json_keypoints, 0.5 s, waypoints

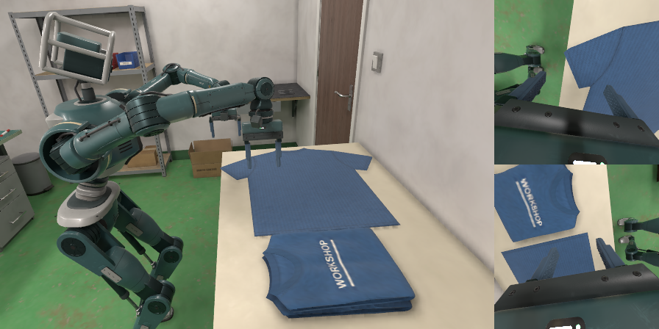R 586 -250 1083, 0 -18 -98, -100 0 0, 72. L 461 281 986, 0 1 -100, 100 -2 0, 110. Base. Camera 523 -1032 1467, 2 90 -44, 100 -5 -6
{"right": {"points": [585.9, -228.5, 1201.1, 632.1, -249.9, 1083.1, 540.4, -249.7, 1082.8]}, "left": {"points": [461.1, 279.9, 1105.8, 526.4, 280.1, 986.0, 396.4, 282.2, 985.7]}, "base": [0.0, 0.0, 0.000]}

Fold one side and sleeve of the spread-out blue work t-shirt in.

{"right": {"points": [585.2, -218.0, 1124.9, 627.8, -239.5, 1007.2, 544.4, -239.8, 1006.6]}, "left": {"points": [461.4, 281.7, 1060.4, 516.3, 280.7, 940.5, 406.8, 282.8, 940.4]}, "base": [0.1, -0.2, 0.000]}
